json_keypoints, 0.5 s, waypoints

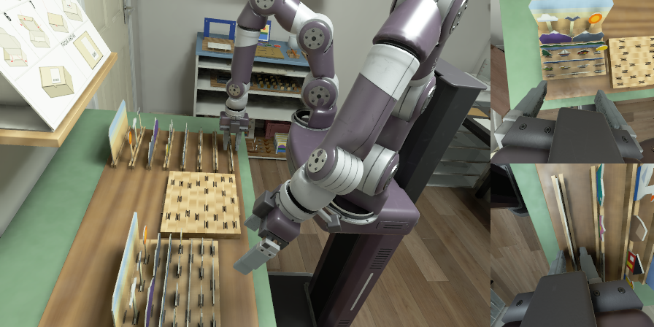R 296 -264 41, -1 1 -100, 100 2 -1, 30. L 302 317 205, 44 -11 -89, -24 -97 0, 94. Base. Camera 399 721 675, -13 -80 -58, -99 7 13
{"right": {"points": [297.2, -264.7, 160.8, 271.3, -264.3, 41.0, 321.2, -263.3, 40.6]}, "left": {"points": [249.1, 330.3, 311.7, 287.9, 262.0, 204.6, 315.7, 372.6, 204.8]}, "base": [0.0, 0.0, 0.000]}

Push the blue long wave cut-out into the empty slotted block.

{"right": {"points": [297.3, -264.7, 161.1, 286.5, -264.1, 41.2, 306.5, -263.7, 41.0]}, "left": {"points": [248.4, 330.4, 312.1, 287.3, 262.1, 204.9, 315.0, 372.7, 205.2]}}
